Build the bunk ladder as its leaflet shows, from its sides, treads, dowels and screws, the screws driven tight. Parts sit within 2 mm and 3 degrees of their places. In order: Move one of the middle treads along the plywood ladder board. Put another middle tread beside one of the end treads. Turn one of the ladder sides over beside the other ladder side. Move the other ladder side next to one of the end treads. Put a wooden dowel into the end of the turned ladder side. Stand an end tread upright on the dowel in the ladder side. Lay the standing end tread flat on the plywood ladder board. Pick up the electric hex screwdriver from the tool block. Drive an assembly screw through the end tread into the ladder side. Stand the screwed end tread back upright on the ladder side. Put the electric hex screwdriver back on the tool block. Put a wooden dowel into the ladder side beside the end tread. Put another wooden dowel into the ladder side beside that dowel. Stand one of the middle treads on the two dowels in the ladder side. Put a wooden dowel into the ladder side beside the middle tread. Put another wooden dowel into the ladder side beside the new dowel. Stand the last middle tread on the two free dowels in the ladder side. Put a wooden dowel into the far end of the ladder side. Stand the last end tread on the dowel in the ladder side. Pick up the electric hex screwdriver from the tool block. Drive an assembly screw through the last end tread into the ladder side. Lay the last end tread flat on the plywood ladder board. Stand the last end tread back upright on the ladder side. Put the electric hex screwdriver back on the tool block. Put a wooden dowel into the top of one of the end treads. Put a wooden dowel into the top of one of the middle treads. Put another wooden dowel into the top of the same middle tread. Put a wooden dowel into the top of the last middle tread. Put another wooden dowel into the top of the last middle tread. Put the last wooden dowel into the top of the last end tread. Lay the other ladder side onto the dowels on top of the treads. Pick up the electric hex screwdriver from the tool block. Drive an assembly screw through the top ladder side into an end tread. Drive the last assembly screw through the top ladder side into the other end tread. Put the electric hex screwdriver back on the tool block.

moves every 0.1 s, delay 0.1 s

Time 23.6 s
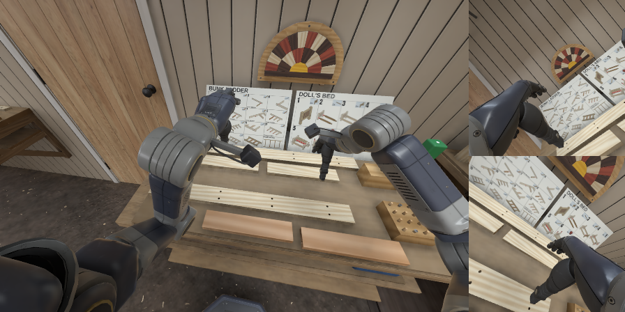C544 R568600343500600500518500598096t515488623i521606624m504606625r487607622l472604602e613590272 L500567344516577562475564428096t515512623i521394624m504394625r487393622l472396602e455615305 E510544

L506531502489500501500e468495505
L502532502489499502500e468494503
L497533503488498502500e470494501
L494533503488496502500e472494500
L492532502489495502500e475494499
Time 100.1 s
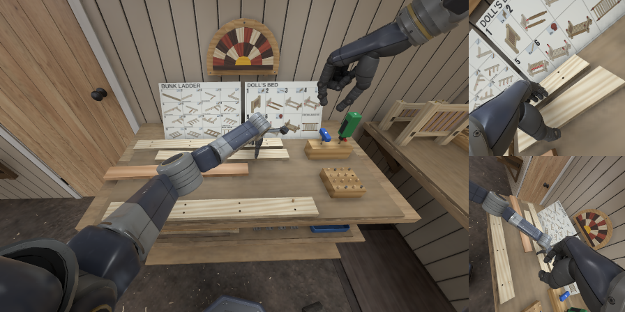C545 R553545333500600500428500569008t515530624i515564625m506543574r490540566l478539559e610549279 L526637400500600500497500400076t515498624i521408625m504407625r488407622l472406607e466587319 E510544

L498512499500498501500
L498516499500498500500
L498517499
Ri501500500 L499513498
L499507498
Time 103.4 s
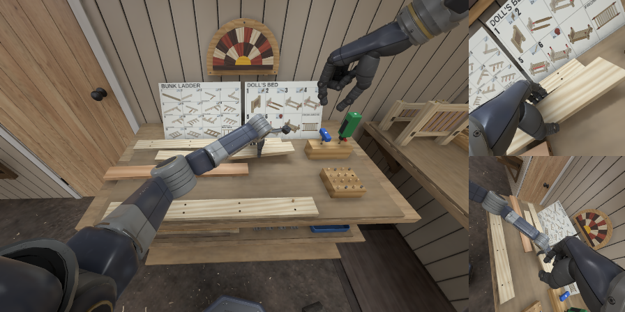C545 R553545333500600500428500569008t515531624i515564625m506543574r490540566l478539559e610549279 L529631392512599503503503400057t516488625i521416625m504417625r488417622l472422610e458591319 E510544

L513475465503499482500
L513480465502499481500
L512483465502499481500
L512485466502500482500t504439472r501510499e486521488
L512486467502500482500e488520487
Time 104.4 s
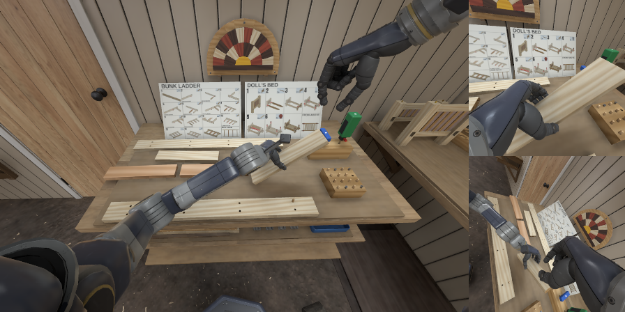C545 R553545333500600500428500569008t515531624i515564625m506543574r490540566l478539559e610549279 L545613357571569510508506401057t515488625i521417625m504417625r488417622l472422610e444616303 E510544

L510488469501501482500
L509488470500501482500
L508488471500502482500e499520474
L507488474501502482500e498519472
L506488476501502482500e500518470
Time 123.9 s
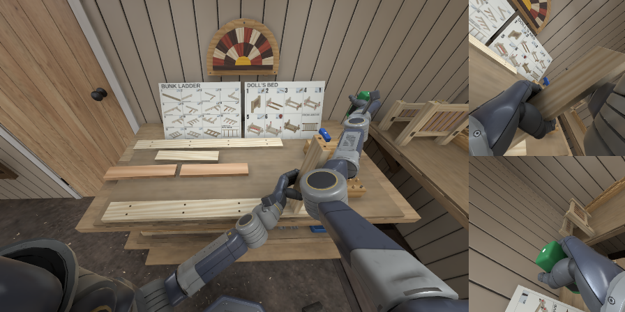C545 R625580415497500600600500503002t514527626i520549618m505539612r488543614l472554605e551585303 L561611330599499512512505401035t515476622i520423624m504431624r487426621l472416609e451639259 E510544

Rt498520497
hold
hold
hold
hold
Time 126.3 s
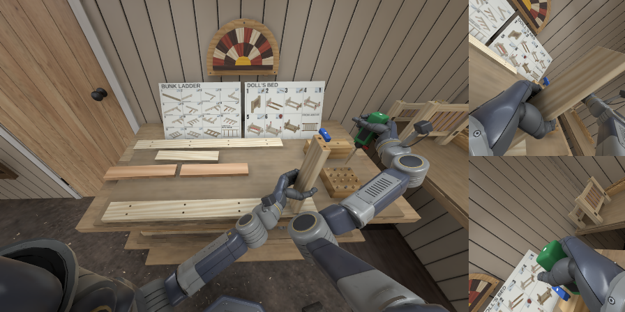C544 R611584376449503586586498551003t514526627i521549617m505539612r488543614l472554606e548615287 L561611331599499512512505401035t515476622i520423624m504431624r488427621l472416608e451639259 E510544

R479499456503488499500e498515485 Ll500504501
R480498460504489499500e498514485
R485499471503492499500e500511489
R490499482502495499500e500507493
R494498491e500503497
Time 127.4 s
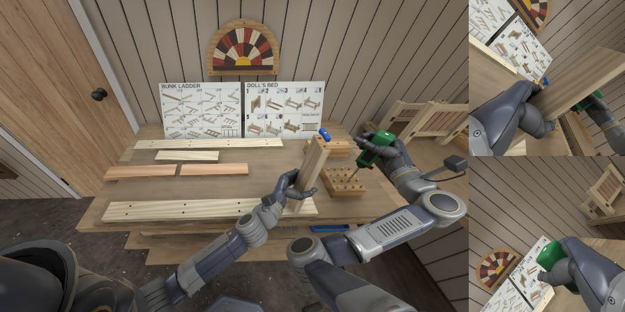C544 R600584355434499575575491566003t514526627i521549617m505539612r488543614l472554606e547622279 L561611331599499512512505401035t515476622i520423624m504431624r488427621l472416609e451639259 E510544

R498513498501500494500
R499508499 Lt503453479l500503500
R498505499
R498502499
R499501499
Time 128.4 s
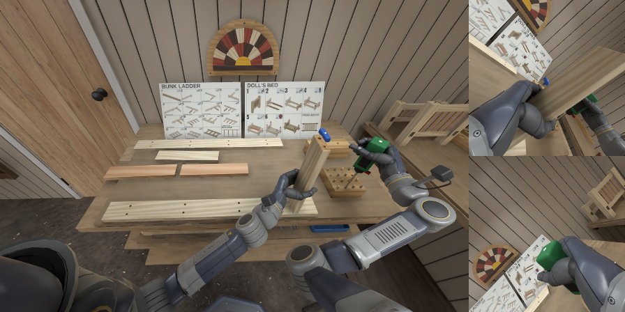C544 R600590355434503575574485566003t515526627i521549617m505539612r488543614l472554606e547625276 L561611331599499512512505401035t515476622i520423624m504431624r488427621l472416608e451639260 E510544

hold
hold
hold
hold
hold
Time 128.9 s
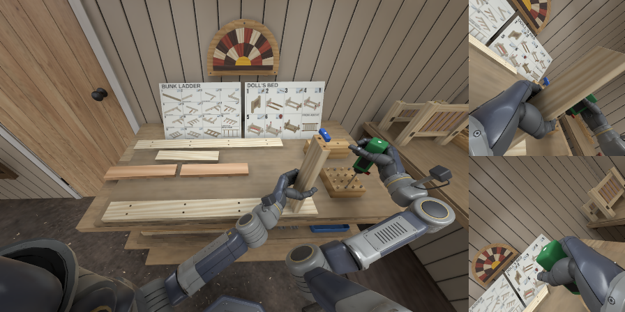C544 R600591355434503575574486566003t515526627i521549617m505539612r488543614l472554606e547625276 L561611331599499512512505401035t515476622i520423624m504431624r488427621l472416609e451639260 E510544

hold
hold
hold
hold
hold
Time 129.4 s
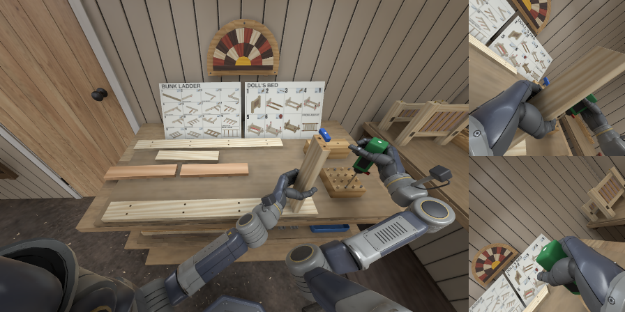C544 R600591355434503575574486566003t515526627i521549617m505539612r488543614l472554606e547625276 L561611331599499512512505401035t515476622i520423624m504431624r488427621l472416609e451639260 E510544

hold
hold
hold
hold
hold
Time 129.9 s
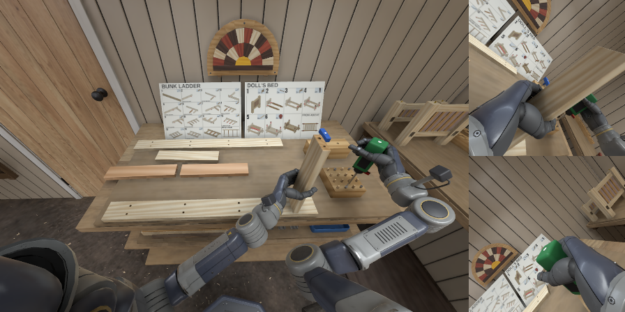C544 R600591355434503575574486566003t515526627i521549617m505539612r488543614l472554606e547625276 L561611331599499512512505401035t515476622i520423624m504431624r488427621l472416609e451639260 E510544

hold
hold
hold
hold
hold
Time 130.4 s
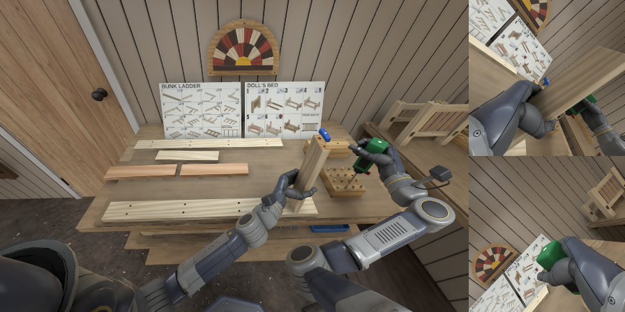C544 R600591355434503575574486566003t515526627i521549617m505539612r488543614l472554606e547625276 L561611331599499512512505401035t515476622i520423624m504431624r488427621l472416609e451639260 E510544

hold
hold
Li500528494r500511497l501503500
hold
hold
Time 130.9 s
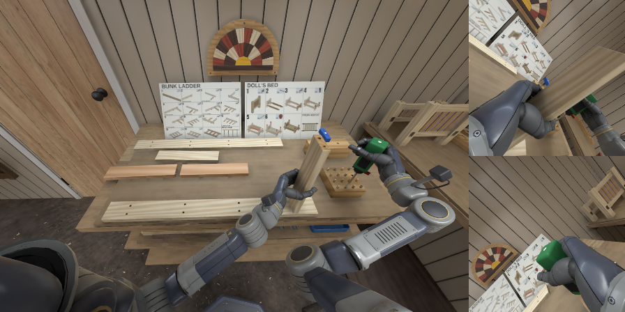C544 R600591355434503575574486566003t515526627i521549617m505539612r488543614l472554606e547625276 L561611331599499512512505401035t515476622i520423624m504431624r487427621l472416608e451639260 E510544

hold
Ll500504501
hold
hold
hold
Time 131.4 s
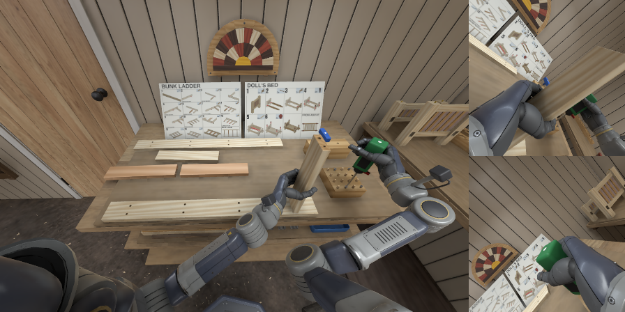C544 R600591355434503575574486566003t515526627i521549617m505539612r488543614l472554606e547625276 L561611331599499512512505401035t515476622i520423624m504431624r487427621l472416608e451639260 E510544

hold
hold
hold
hold
hold
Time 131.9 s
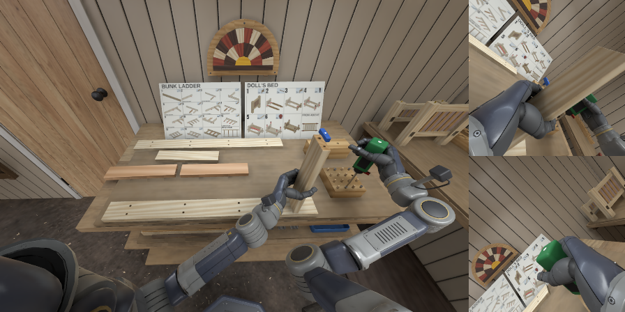C544 R600591355434503575574486566003t515526627i521549617m505539612r488543614l472554606e547625276 L561611331599499512512505401035t515476622i520423624m504431624r487427621l472416608e451639260 E510544

hold
hold
hold
hold
hold
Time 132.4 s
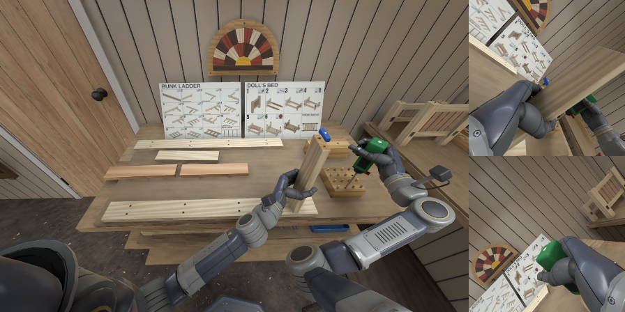C544 R600591355434503575574486566003t515526627i521549617m505539612r488543614l472554606e547625276 L561611331599499512512505401035t515476622i520423624m504431624r487427621l472416608e451639260 E510544

hold
hold
hold
hold
hold
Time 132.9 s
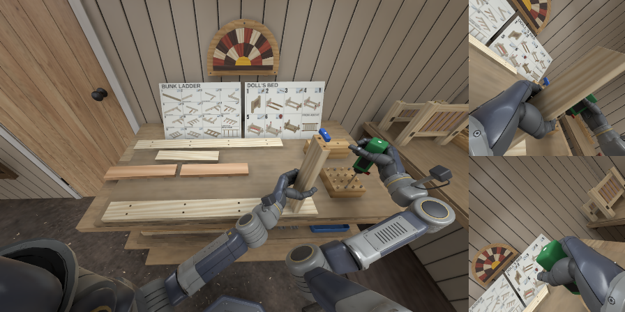C544 R600591355434503575574486566003t515526627i521549617m505539612r488543614l472554606e547625276 L561611331599499512512505401035t515476622i520423624m504431624r487427621l472416608e451639260 E510544

hold
hold
Lt504453479l499503500
hold
hold
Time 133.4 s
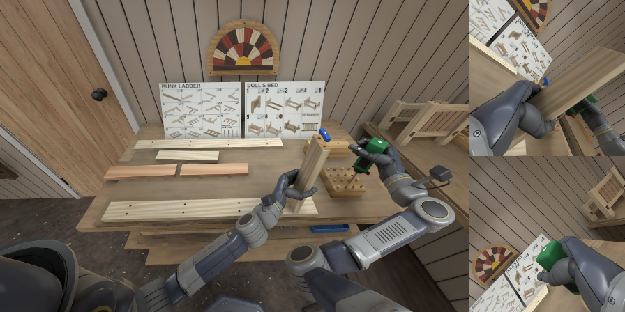C544 R600591355434503575574486566003t515526627i521549617m505539612r488543614l472554606e547625276 L561611331599499512512505401035t515476622i520423624m504431624r487427621l472416608e451639260 E510544

Ll500504501
hold
hold
hold
hold
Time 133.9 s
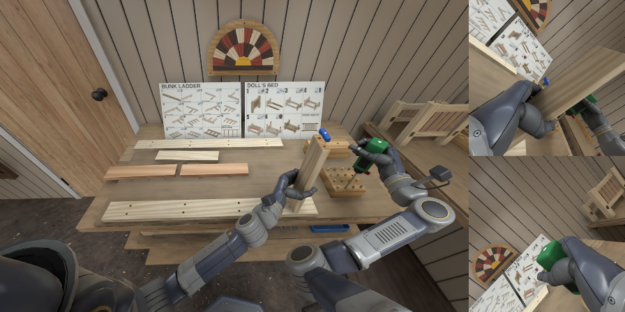C544 R600591355434503575574486566003t515526627i521549617m505539612r488543614l472554606e547625276 L561611331599499512512506401035t516476622i520423624m504431624r487427621l472416609e451639260 E510544

hold
hold
hold
hold
hold
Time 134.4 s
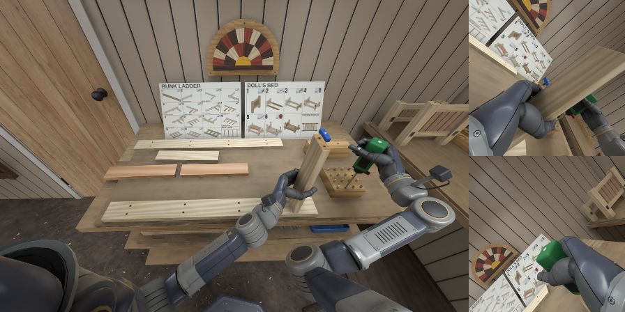C544 R600591355434503575574486566003t515526627i521549617m505539612r488543614l472554606e547625276 L561611331599499512512506401035t516476622i520423624m504431624r487427621l472416609e451639260 E510544

hold
hold
hold
hold
hold
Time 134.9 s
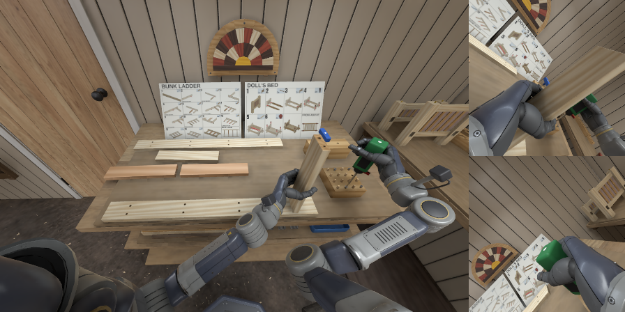C544 R600591355434503575574486566003t515526627i521549617m505539612r488543614l472554606e547625276 L561611331599499512512506401035t516476622i520423624m504431624r487427621l472416609e451639260 E510544

hold
hold
hold
hold
hold
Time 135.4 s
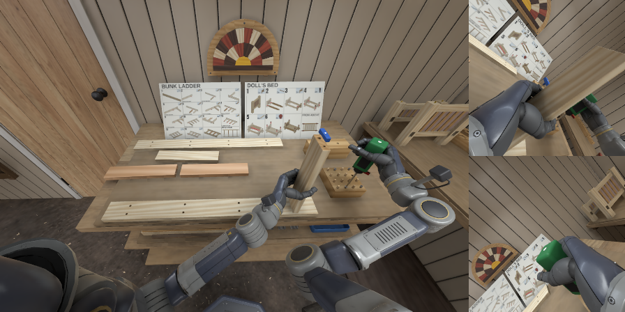C544 R600591355434503575574486566003t515526627i521549617m505539612r488543614l472554606e547625276 L561611331599499512512506401035t516476622i520423624m504431624r487427621l472416609e451639260 E510544

hold
hold
hold
hold
hold
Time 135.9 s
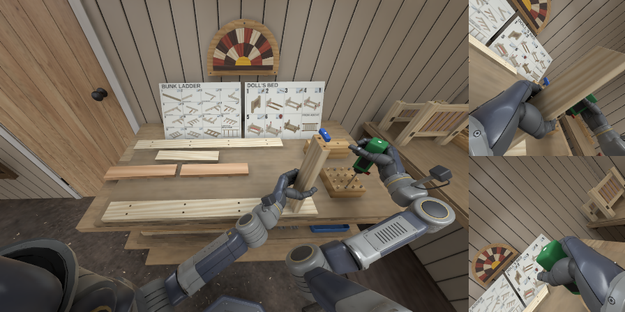C544 R600591355434503575574486566003t515526627i521549617m505539612r488543614l472554606e547625276 L561611331599499512512506401035t516476622i520423624m504431624r487427621l472416609e451639260 E510544

hold
hold
hold
hold
hold
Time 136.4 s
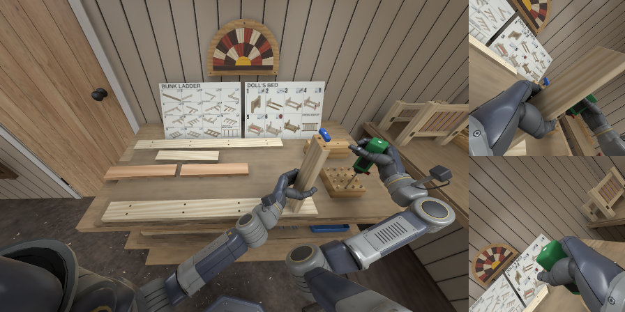C544 R600591355434503575574486566003t515526627i521549617m505539612r488543614l472554606e547625276 L561611331599499512512506401035t516476622i520423624m504431624r487427621l472416609e451639260 E510544

hold
hold
hold
hold
hold
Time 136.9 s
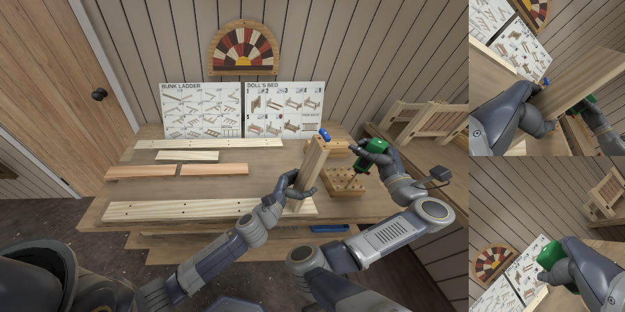C544 R600591355434503575574486566003t515526627i521549617m505539612r488543614l472554606e547625276 L561611331599499512512506401035t516476622i520423624m504431624r487427621l472416609e451639260 E510544

hold
hold
hold
hold
hold
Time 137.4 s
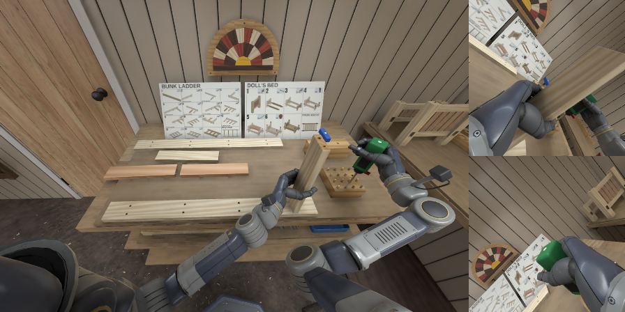C544 R600591355434503575574486566003t515526627i521549617m505539612r488543614l472554606e547625276 L561611331599499512512506401035t516476622i520423624m504431624r487427621l472416609e451639260 E510544

hold
hold
hold
hold
hold
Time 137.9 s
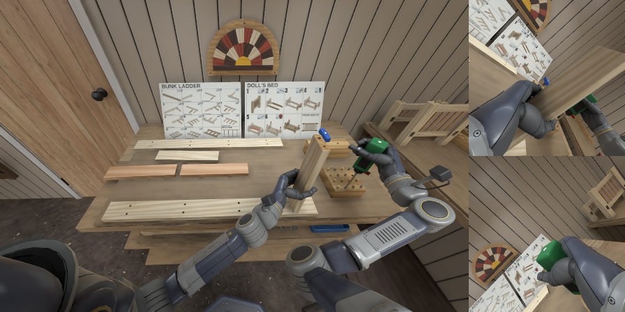C544 R600591355434503575574486566003t515526627i521549617m505539612r488543614l472554606e547625276 L561611331599499512512506401035t516476622i520423624m504431624r487427621l472416609e451639260 E510544

hold
hold
hold
hold
hold
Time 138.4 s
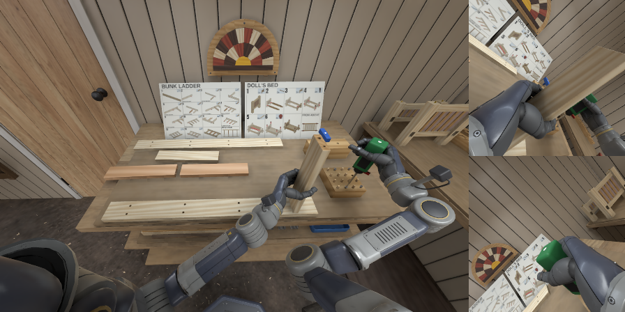C544 R600591355434503575574486566003t515526627i521549617m505539612r488543614l472554606e547625276 L561611331599499512512506401035t516476622i520423624m504431624r487427621l472416609e451639260 E510544

hold
hold
hold
Lt502453479l501503500
hold
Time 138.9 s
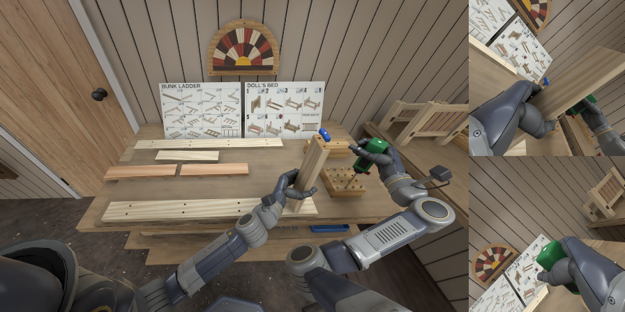C544 R600591355434503575574486566003t515526627i521549617m505539612r488543614l472554606e547625276 L561611331599499512512506401035t516476622i520423624m504431624r487427621l472416609e451639260 E510544

hold
hold
hold
hold
hold
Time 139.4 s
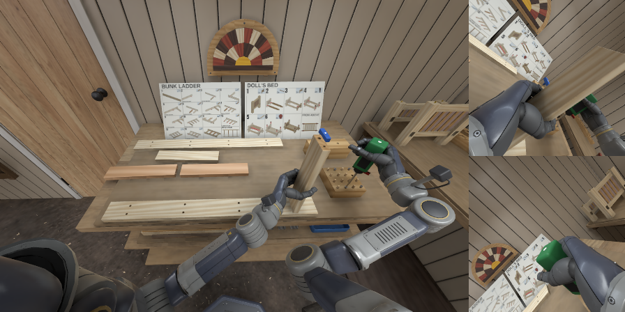C544 R600591355434503575574486566003t515526627i521550617m505539612r488543614l472554606e547625276 L561611331599499512512505401035t515476622i520423624m504431624r487427621l472416608e451639260 E510544

hold
hold
Lt503453479r501511496l500504501
hold
hold
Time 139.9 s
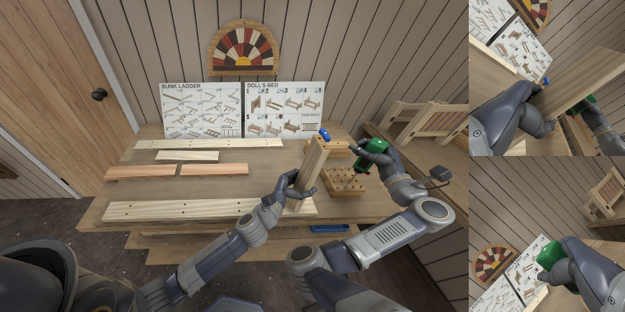C544 R600591355434503575574486566003t515526627i521550617m505539612r488543614l472554606e547625276 L561611331599499512512505401035t515476622i520423624m504431624r487427620l472416608e451639260 E510544

hold
hold
R499499499 L499499503498499500500
R499496499 L499499506495499500500
R499488499 L498498512491500500500
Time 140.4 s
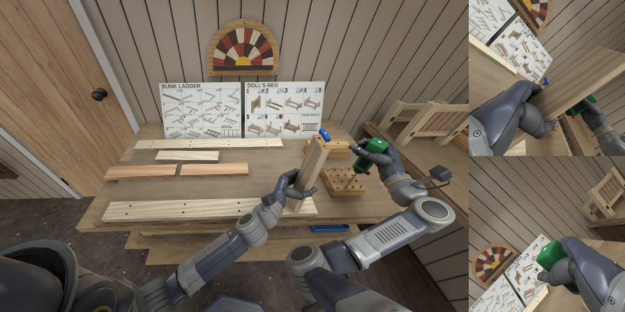C544 R600591355434503575574486566003t515526627i521549617m505539612r488543614l472554606e547625276 L561611332599499512512503401035t515476622i520423624m504431624r487427620l472416608e451639261 E510544

R499480499 L498497516487500500500
R499474499 L498498520485500501500
R499470499 L498499521484500501500
R499467498e505486517 L498500522483500500500
R499468497500499499500e506485517 L498502522483500500500
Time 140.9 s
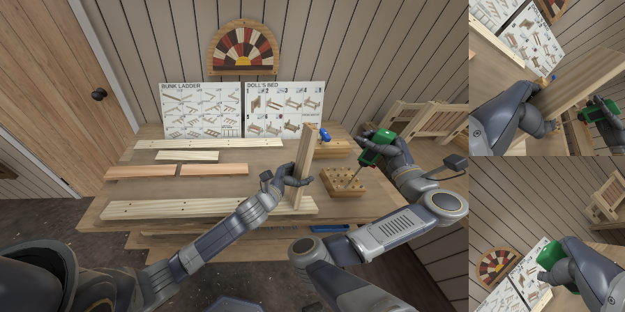C544 R600579354434503575574486566003t515526627i521549617m505539612r488543614l472554606e549620282 L560610342599502512512478403035t516476622i520423624m504431624r487427620l472416609e452636274 E510544

R501473494501497496500e513486515 L498503522483500500500
R504478489502494494500 L498504522483500500500
R506486483503490491500 L498506521483500500500
R505493477504488488500 L498507521483500500500
R502499472506488487500 L498508520483500500500
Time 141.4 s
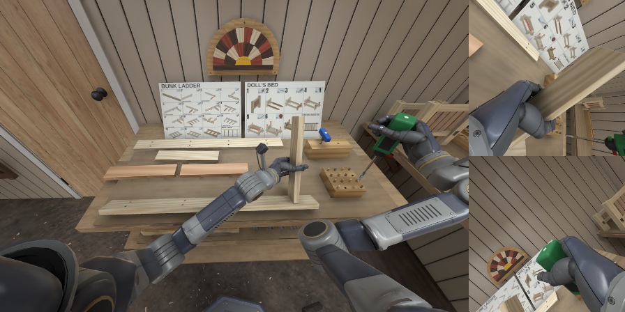C545 R602569348427507567564477573003t515526627i521549617m505539612r488543614l472554606e560614287 L560613354599504511512448415035t516476622i520423624m504431624r487427620l472416609e453629287 E510544

R496503469507488487500 L498509519483500500500
R492506467508488487500 L498510519483500500500r501509498l500503500
R490509467509489487500e513514484 L498511518484500500500
R489512467510490487500e512521475 L498512517484500500500
R488514467511491487500e510523471 L498514516483500500500
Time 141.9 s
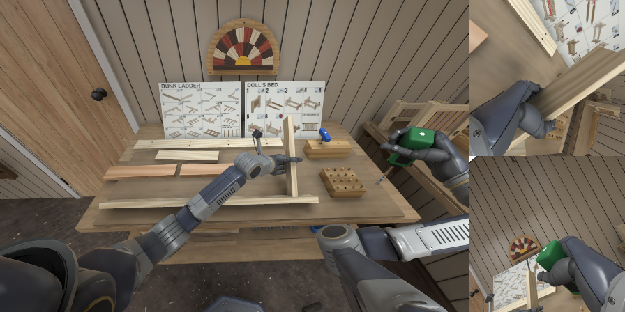C545 R598573330416518552537450578003t515526627i521549617m505539612r488543614l472554606e568620280 L559621366599507509511422439034t515476622i520423624m504431624r487427620l472416608e455623297 E510544

R488515468512491488500e507521471 L498515515483500500500l500504501
R487517469512491488500e505519471 L498515514485500500500
R488517471513492488500e503517472 L498513511487500500500
R488518472513492488500e502516472 L498511508488500500500
R489519474513492489500e501513474 L498508506491501500500
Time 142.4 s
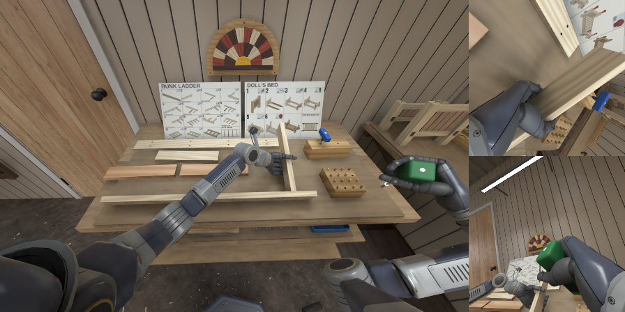C545 R592583313414526544513427567003t515526627i521549617m505539612r488543614l472554606e570630264 L559629373599508507510408463035t515476622i520423624m504431624r487427620l472416608e459617303 E510544

R490520476514492489500e500511476 L498505504494501500500
R490520478514493489500e500509478 L498502502497500501500
R491520479514493490500e500508480
R492520481515493490500e502506480
R493520483515493490500e507506474
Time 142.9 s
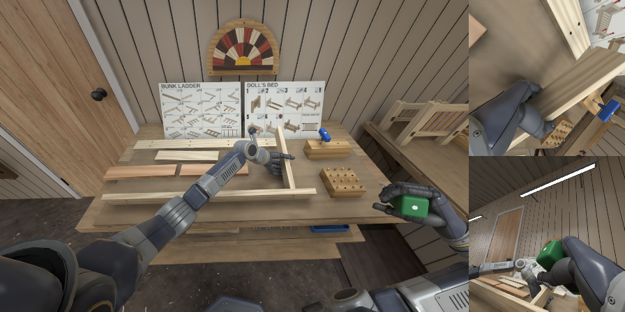C545 R588594303414530541492413548003t515526627i521549617m505539612r488543614l472554606e570635251 L559631375599509507510406468034t515476622i520423624m504431624r487427620l472416608e460615304 E510544

R494519485514494490500e511505470
R494518487513495491500e513503470
R494517489513494492500e515500470
R495517491513494492500e518497471
R496517492513494492500e521494471
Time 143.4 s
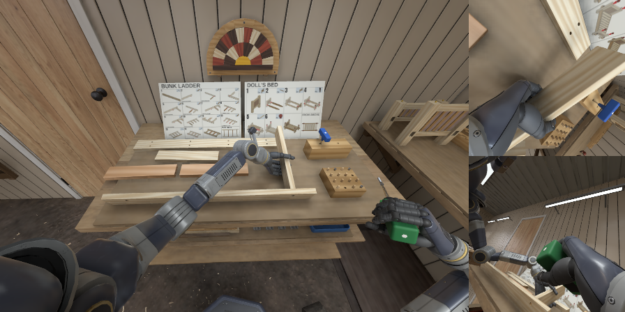C545 R586605296414533540474406522003t515526627i521549617m505539612r488543614l472554606e577636235 L559631375599509507510406468034t515476622i520423624m504431624r487427620l472416608e460615304 E510544

R496518493513494492500e525491471
R495520493514493492500e529488472
R494521494515493493500e533483474
R494522495515492493500e538477478
R493524496515491493500e542471484
